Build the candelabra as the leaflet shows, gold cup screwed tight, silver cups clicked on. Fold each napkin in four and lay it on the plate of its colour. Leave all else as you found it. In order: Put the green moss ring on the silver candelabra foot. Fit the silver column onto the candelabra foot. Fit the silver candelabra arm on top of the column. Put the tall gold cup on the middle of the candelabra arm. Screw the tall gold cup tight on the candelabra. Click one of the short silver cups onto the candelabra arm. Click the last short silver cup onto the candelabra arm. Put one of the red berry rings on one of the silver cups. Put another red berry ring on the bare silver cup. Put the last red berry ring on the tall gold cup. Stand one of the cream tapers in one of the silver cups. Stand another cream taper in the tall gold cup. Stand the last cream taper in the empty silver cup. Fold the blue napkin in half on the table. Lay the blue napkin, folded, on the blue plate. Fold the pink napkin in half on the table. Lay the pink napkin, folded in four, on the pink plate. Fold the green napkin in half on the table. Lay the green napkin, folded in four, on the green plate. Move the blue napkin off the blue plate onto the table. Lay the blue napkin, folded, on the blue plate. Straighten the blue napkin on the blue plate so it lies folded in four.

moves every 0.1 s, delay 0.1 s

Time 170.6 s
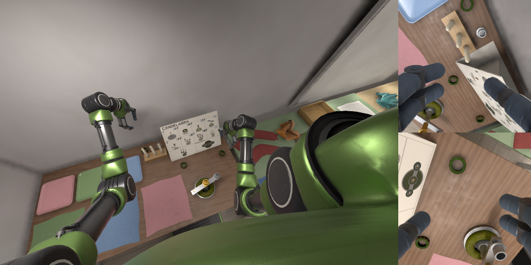C558 R544698366503600498578496437069t500456645i512542647m488543647e549656272 L408661368507600500524498597039t500528646i512472647m488472647e427640277 E480558

R501502499e500503501 L501502498e500503500
R500507497e500508500 L501507497e500508500
R500514497e500515501 L500514497e500515501
R500521498e500522501 L500521498e500521501
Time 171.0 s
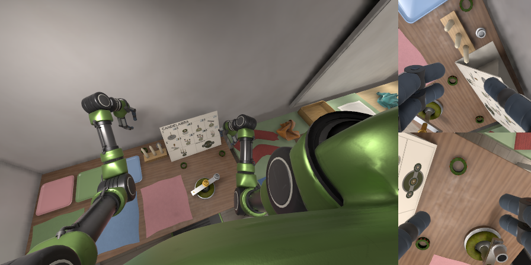C558 R544699366503600498578496437069t500456645i512542647m488543647e549656270 L408661367507600500524498597039t500528646i512472647m488472647e427640275 E480558

R500528499e500526501 L500528499e500525500
R500533500e500527501 L500533500e500528499
R500532500e500527501 L500532499e500528500
R500529499e500527501 L500529499e500527500
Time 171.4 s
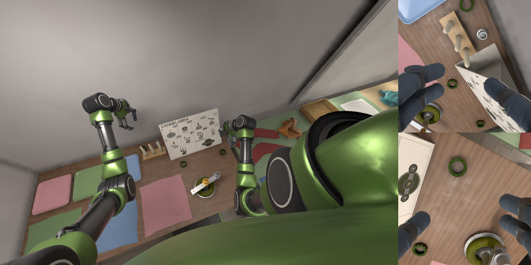C558 R544700366503600498578496437069t500456645i512542647m488543647e549656270 L408662367507600500524498597039t500528646i512472647m488472647e428640275 E480558

R500527498e500527501 L500526498e500527501
R500525498e500527501 L500525498e499526501
R500526499e500527501 L500526498e500526501
R500525499e500527502 L500525499e499526501
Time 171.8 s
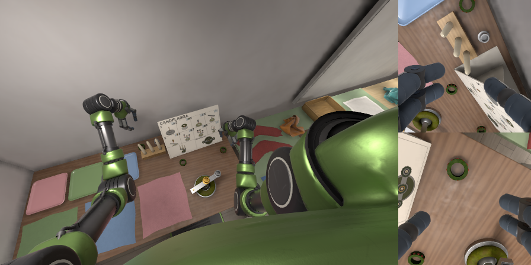C558 R543701366503600498578496437069t500456645i512542647m488543647e549656270 L408663367507600500524498597039t500528646i512472647m488472647e428640275 E480558

R500526499e500527502 L500526499e499526501
R500526499e500527501 L500526499e500526501
R500526499e500527501 L500526499e500526501
R500526499e500527501 L500526499e500526501
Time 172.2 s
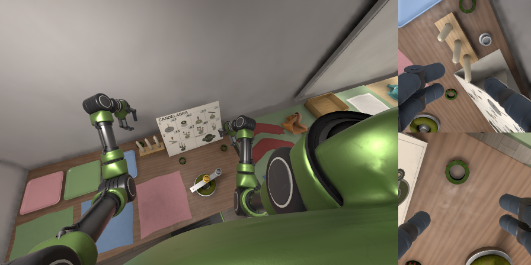C558 R543700366503600498578496437069t500456645i512542647m488543647e549656270 L408663367507600500524498597039t500528646i512472647m488472647e428640275 E480558

R500526499e500527501 L500526499e500526501
R500526499e500527501 L500526499e500526501
R500525499e500527501 L500525499e500526501
R500525499e500527502 L500525499e500526501
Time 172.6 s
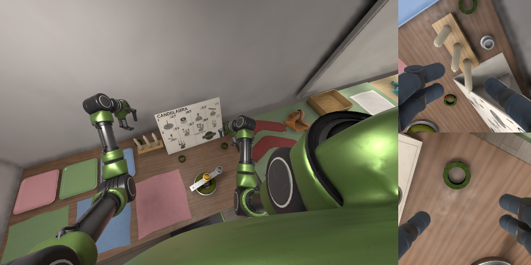C558 R543700366503600498578496437069t500456645i512542647m488543647e549656270 L408663367507600500524498597039t500528646i512472647m488472647e428640275 E480558

R500523499e500527502 L500523499e499526502
R500518499e500526502 L500518499e499524503
R500511499e500518502 L500511499
hold
